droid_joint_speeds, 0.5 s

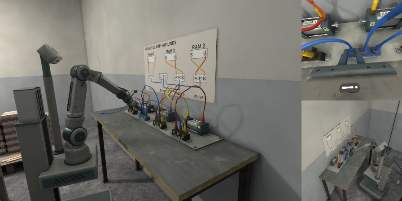R joints -33 7 0 118 -51 18 65, 542 252 78, 69 16 -71, 22 -98 -1, 24. Torso joints 288. Base. Camera 227 -1091 429, 29 94 -20, 95 -30 -4

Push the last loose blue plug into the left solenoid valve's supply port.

[-0.04, -0.24, 0.14, 0.04, 1.00, 0.29, -0.54, 0.78, 0.000, 0.000, 0.000, 0.000]
